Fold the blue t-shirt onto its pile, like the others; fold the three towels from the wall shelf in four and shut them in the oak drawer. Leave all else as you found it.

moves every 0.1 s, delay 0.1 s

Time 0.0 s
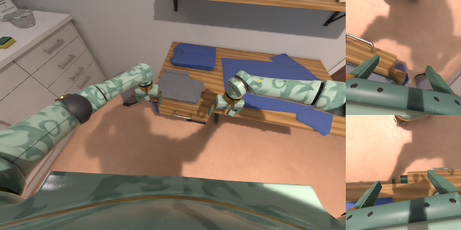C558 R562640333500600499400500505110e610555287 L467647360500600500400500505110e427577301 E503559

hold
E490491
E464469
E431439
E402413
E388400
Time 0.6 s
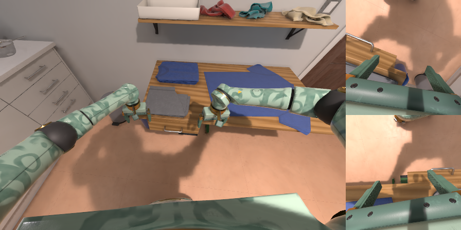C550 R544643340500600499401500487110e599558304 L446649350500600500401500487110e416580285 E493550

E393405
E418427
hold
hold
hold
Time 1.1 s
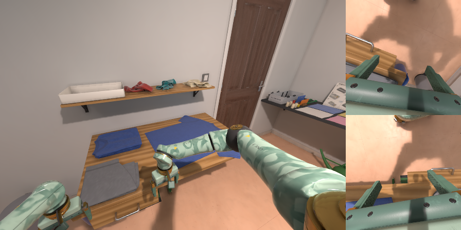C526 R491651345500600499417500445110e556567336 L398658310500600500417500444110e401589239 E466526

hold
hold
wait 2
R511494500500500500492 L495491481500500500492
R521488501500500500484 L490483463500500500484
R525484501 L488480455
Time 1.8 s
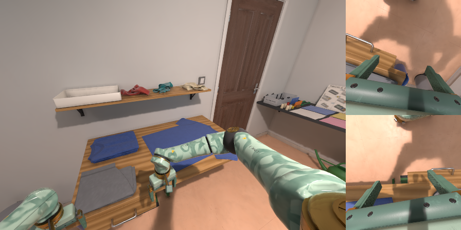C526 R491651345500600499418500443102e557566337 L397657305499600500418499443103e398589234 E466526

R525485501500500500491 L488481455500500499491
R525486502 L487481456
R525486502500500500492 L487480456499500499492
R525486501 L488480455
R525486501500500500492 L488481455499500500492
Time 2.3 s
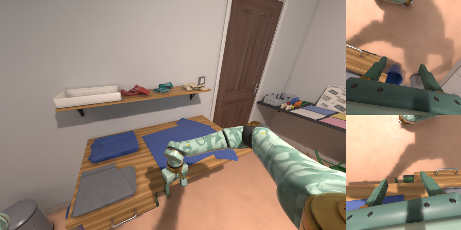C525 R504643346500600500417500443077e571560336 L390646282500600501418500443077e384586209 E466526

R525486501 L488481456
R525486502500500500491 L488480456500500499491
R525486502 L487480456
R523488501 L488482458
R514492500 L493488474
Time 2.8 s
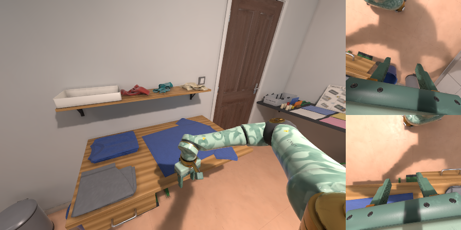C525 R518635347499600500418499443060e585555331 L383636258500600501417500444060e377575186 E466526

hold
hold
L500500500499500500500
hold
hold
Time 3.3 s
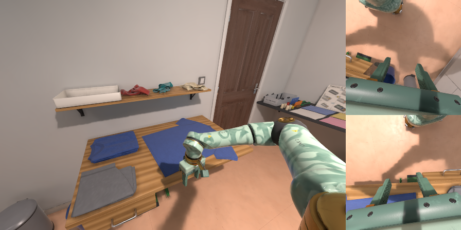C525 R521633347500600500417499444060e588554330 L381633252500600500417500444060e377571179 E466526

hold
B501496499
B504489498
B507480496
R502501502 B509472494
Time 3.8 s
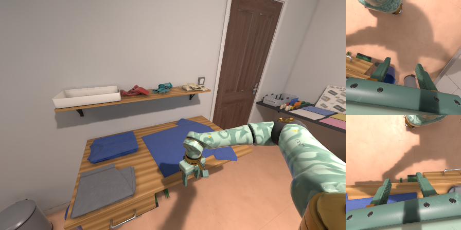C525 R522633347500600500417500444060e588554331 L381633252500600500417500444060e377571181 E466526

B511465492
B513458491
B515451490
B517446489
B518442487
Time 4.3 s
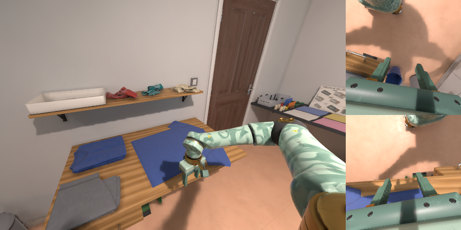C525 R522633347500600500417500444060e588554330 L381633252500600500417500444060e377571180 E466526

B519438486
B520436486
B521434486
B521433486
B521433486
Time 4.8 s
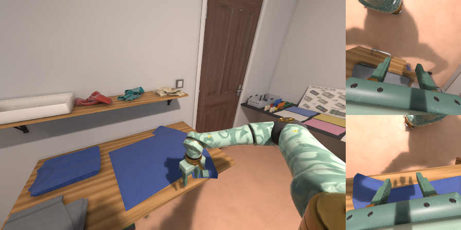C525 R521633347500600500417500444060e588554330 L381633252500600500417500444060e377571180 E466526

B520435486
B519438487
B518440488
B517445489
B516450489
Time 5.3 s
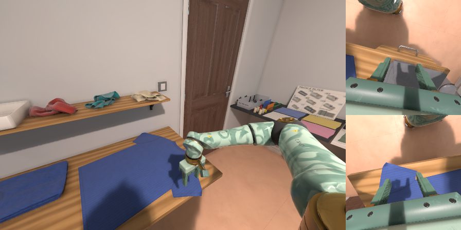C525 R521633347500600500417499444060e588554330 L381633252500600500417500444060e377571180 E466526

B514457490
B512463492
B509470494
B507478495
B505486497
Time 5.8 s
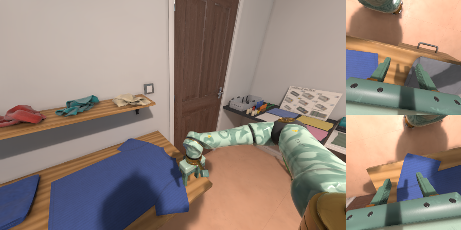C526 R521633347500600499417499444060e588554329 L381633252500600500417500444060e377571179 E466526

B502494499
hold
hold
hold
hold
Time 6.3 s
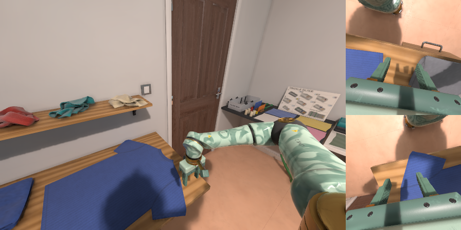C525 R521633347500600500417500444060e588554330 L381633252500600500417500444060e377571180 E466526

E501501
E516509
E544525
E577543
E601556
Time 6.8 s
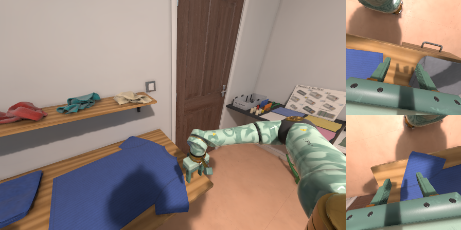C528 R529632346500600500414500449060e594553324 L383632259500600500414500449060e374570188 E469528

E607559
E592550
E560533
hold
hold
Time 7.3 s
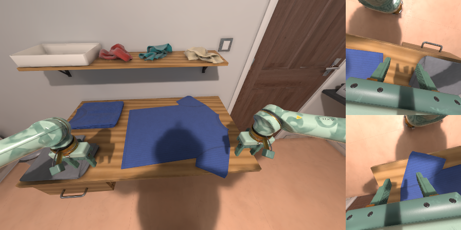C543 R582626320500600500400500496060e629547270 L412627313500600500400500496060e370564255 E498543

hold
hold
hold
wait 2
R500504500e500506500 L500504500e500503501
R500512500e501516500 L500512500e499509502
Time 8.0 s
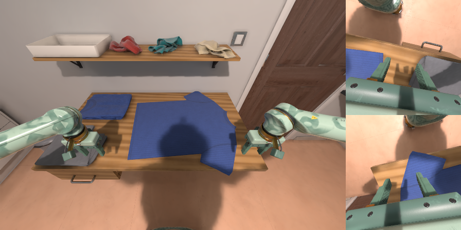C544 R585626317499600500400499500060e630547265 L415626317500600500400500500060e371564260 E500545

R500520499e502525500 L500520500e498516502
R500525500e502529500 L500525500e498521502
R500526500e501529501 L500526500e499522502
R500522500500500500500e501525501 L500522499e499520502
R500518499e502522501 L500518499e498517502
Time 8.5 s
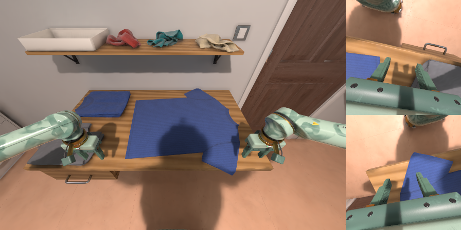C544 R585628313500600500400500500060e631549262 L415628314500600500400500500060e371563258 E500545

R500518499e502523501 L500518499e498518503
R500521500e502525500 L500520500e498519503
R500518500e502524500 L500517500e498518503
R500509500e503519498 L500510500e497513502
Re502509499 L500502499
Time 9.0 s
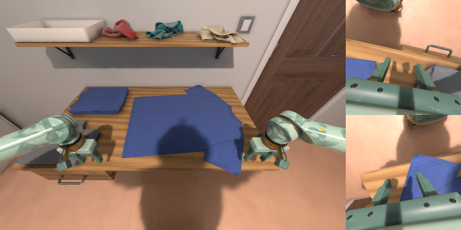C544 R585627309499600499400499500060e632551258 L415627309500600500400500500060e369561254 E500545

hold
hold
hold
hold
R500500499
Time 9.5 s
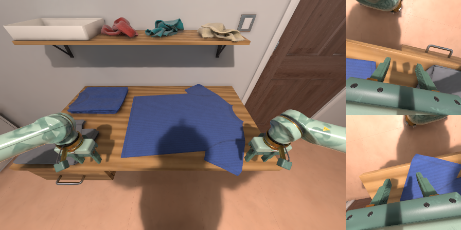C544 R585626309499600500400499500060e632552257 L415625309500600500400500500060e369561254 E500545

R500500497 L500500498 B501500500
R500500496 L500500496 B503500500
R500500495 L500500494 B505500500
R500500494 L500500493 B507500500
R500500491 L500500492 B509500500
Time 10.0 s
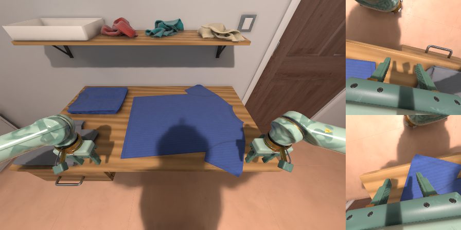C544 R585626307500600500400500500060e633552256 L415626307500600500400500500060e368561253 E500545

R500500489 L499500490 B510499500
R499500489 L499500488 B511499500
R499500487 L500500487 B513500500
R499500486 L499500486 B514500500
R499500486 L499500485 B514499500
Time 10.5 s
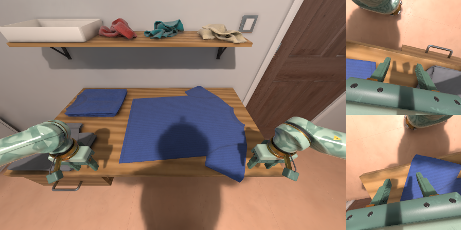C544 R585626301499600500400499500060e634551252 L415626301500600500400500500060e367558249 E500545

R500500485 L500499484 B515499500
R500500483 L500499483 B516499500
R499500483 L499500484 B516500500
R499500484 L499500484 B516500500
R499500484 L499500483 B516499500
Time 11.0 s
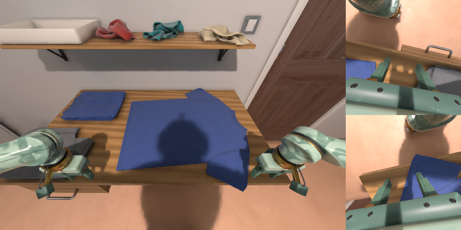C544 R584626292499600500400499500060e636549246 L415626292500600500400500500060e364554243 E500545

R500500484 L499500484 B516499500
R500500485 L500500484 B516500500
R499500486 L499500486 B515500500
R499499487 L499500487 B513499500
R500499487 L500499487 B512499500
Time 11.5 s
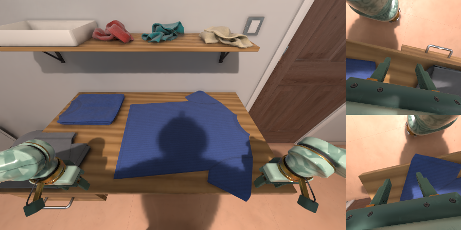C544 R584626284500600500400500500060e638547241 L414626284500600500400500500060e363549238 E500545

R500500488 L500499488 B511500500
R499500490 L499500490 B510500500
R499500492 L499500492 B508500500
R500500493 L500499493 B506500500
R500500495 L500499495 B504499500
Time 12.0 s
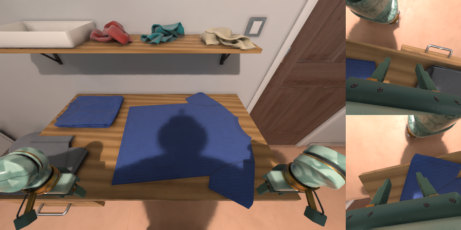C544 R584626279499600500400499500060e638546237 L414626279500600500400500500060e362546235 E500545

R500500497 L500500497 B503499500
hold
hold
hold
R492502502501499500500 L512502506502499500500
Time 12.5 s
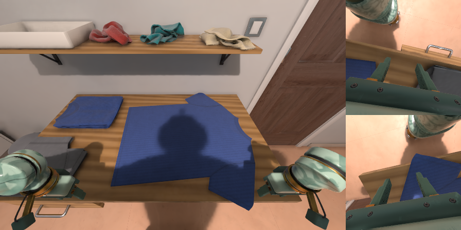C544 R584626278499600500400499500060e638546237 L414626278500600500400500500060e362545235 E500545

R483506505502498500500 L524506513503498500500
R480507506503498500500 L528507517504498500500
R480507506503498500497 L527507517504498500497
R480506505503498500500 L528506515504498500500
R480507505503498500500 L528507515504497500496
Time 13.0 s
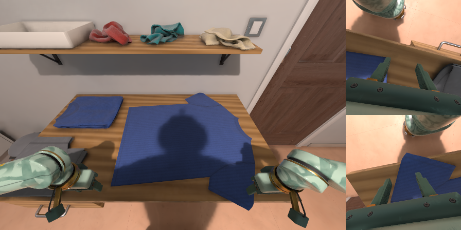C544 R575629281500600504400500497057e636551245 L427629285500600506400500497060e365558244 E500545

R480507505503497500500 L527507516504497500500
R480507505503497500500 L528506516504498500496
R481506505503498500500 L528506515504498500500
R482508505503498500497 L526508514504498500500
R489517503502499500497 L516517509503499500500
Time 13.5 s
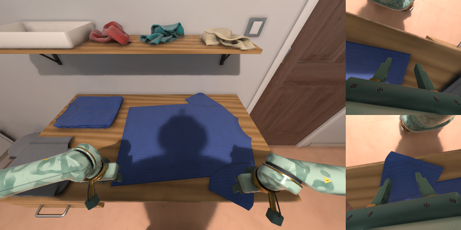C544 R564633283500600509400500492055e632559255 L442633294499599513400500492054e375573257 E500545

R496524501 L505525502
R500517499 L500517499
L499505499
R501500500
hold
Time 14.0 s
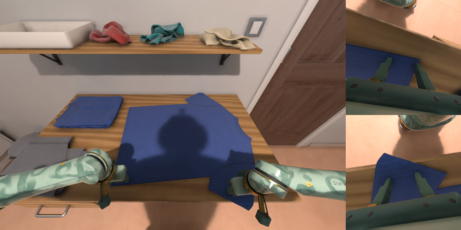C544 R562640284500599510400501492054e629564258 L444640295499599515400500491054e379580258 E500545

R500500500 L501500500
R500502500 L501502500
R500505500 L502505500
R500506500 L503506500
R500505499 L502505501
R500503499 L501504501
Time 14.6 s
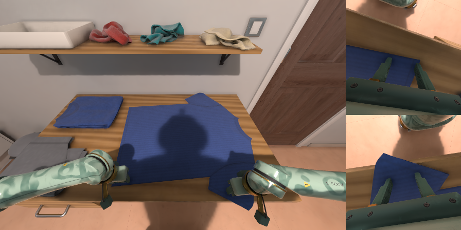C544 R563642284500599510400501492054e629565258 L445642295499599515400500491055e380581258 E500545

hold
hold
hold
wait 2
R499501500499500500490 L502503500500500499490
R498501500499500500490 L504503500500500499490
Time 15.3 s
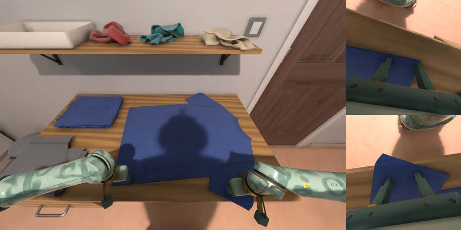C544 R562643284499599511400500492054e628565258 L445642296498599515400499491055e380581259 E500545

R498501500500500500490 L505503500500500499492
R498501500500500500490 L505503500500500499490
R498501500500500500490 L505503500500500499491
R498501500500500500490 L505503500500500499490
R498501500 L504503500500500499492
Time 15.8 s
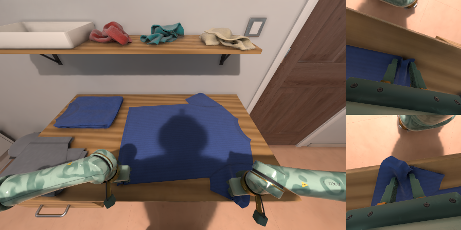C544 R561643284499600510400500492030e628566259 L447642296498599515400500492029e382582260 E500545

R498501499500500500490 L505503500500500499490
R498501499500500500490 L505503500
R498501499500500500493 L505503500500500500492
R498501500 L505503499
R498501500500500500495 L504503499
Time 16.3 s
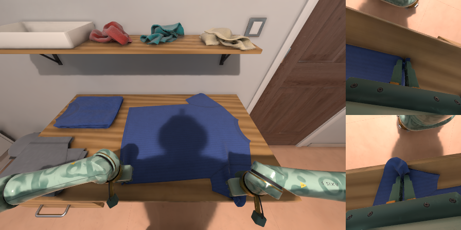C544 R560643284499599510400500492006e627566260 L449642296498599515400500492008e383583261 E500545

R498501500e498499505 L505503500
R498501499e498498505 L505503500
hold
hold
hold
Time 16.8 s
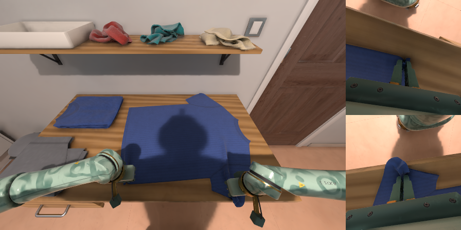C544 R560643284499599510400500492004e627566261 L451642296498599515400499492008e385585262 E500545

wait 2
R499489501 L501496500498500499500
R499476503 L500489501496500499500
R499470506 L499485504495499499495
R499471510 L499485505495499499500
R499473514 L499486507496500500500
